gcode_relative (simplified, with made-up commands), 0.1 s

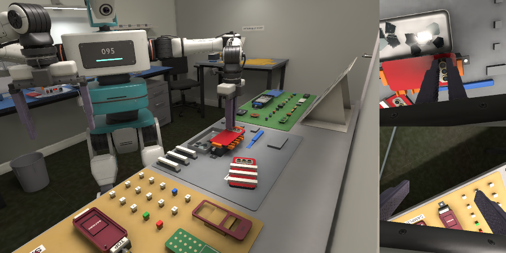R 521 -131 191, 0 0 -100, 0 100 0, 128. L 405 410 65, 0 0 -100, -59 81 0, 14. Camera 1133 40 417, -88 25 -40, 29 96 -5

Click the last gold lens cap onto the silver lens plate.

T2 G91 G1 X0.2 Y-0.1 Z-2.0 A0.0 B0.0 C0.0 S0.0
